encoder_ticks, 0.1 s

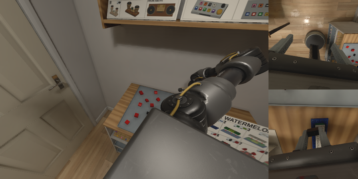R joints 63 117 -116 90 -40 13 37, 33 -748 78, 0 0 -100, 47 -88 0, 30. L joints 137 6 -134 68 -79 56 138, 585 186 483, 0 0 -100, 0 -100 0, 110. Torso joints 808. Base. Head -54 41. Camera 99 -69 692, 44 -61 -66, -81 -58 0
2763,3381,734,3068,1592,2191,2468,30,3604,2115,526,2816,1154,2687,3623,110,808,0,0,2048,1429,2518

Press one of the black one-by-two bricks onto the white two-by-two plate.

2791,3382,667,2970,1619,2256,2482,0,3603,2115,525,2815,1154,2688,3622,110,808,0,0,2048,1430,2518
